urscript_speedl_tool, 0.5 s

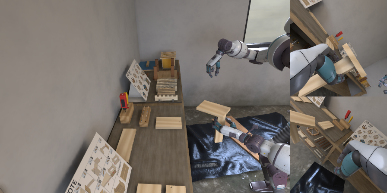R 511 665 1448, 12 99 -1, -98 11 -19, 7, tips 22 38 153, 24 78 155, 8 54 93. L 443 812 1030, -6 -2 100, 100 1 6, 48, tips 22 -23 153, 30 -92 154, 6 -92 154. Base. Camera 1704, -5 49 87, 100 9 0

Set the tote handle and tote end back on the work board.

speedl(in_tool([0.005, -0.010, -0.091, 0.00, 0.00, 0.00]), a=5) # right
rq_move(238) # right
set_thumb([0.000, 0.000, 0.000]) # right
set_index([0.000, 0.000, 0.000]) # right
set_middle([0.000, 0.000, 0.000]) # right
speedl(in_tool([0.091, -0.001, 0.003, 0.00, 0.00, 0.00]), a=5) # left
rq_move(183) # left
set_thumb([0.000, 0.000, 0.000]) # left
set_index([0.000, 0.000, 0.000]) # left
set_middle([0.000, 0.000, 0.000]) # left
set_base([0.000, 0.000, 0.000])
